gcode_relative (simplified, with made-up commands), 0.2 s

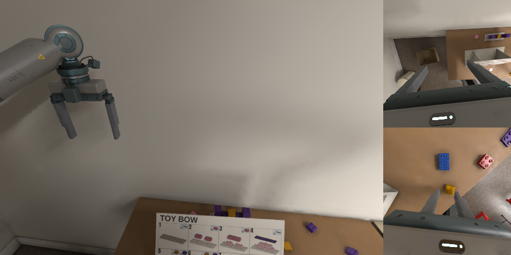R 191 -410 815, -2 3 -100, -88 -47 0, 48. L 598 311 1279, 0 0 -100, 0 -100 0, 128. Base. Camera 145 1 1569, 87 2 -50, 2 -100 0

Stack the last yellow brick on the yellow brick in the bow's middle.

T1 G91 G1 X-0.6 Y0.3 Z-2.6 A-0.5 B-0.4 C0.0 S48.4
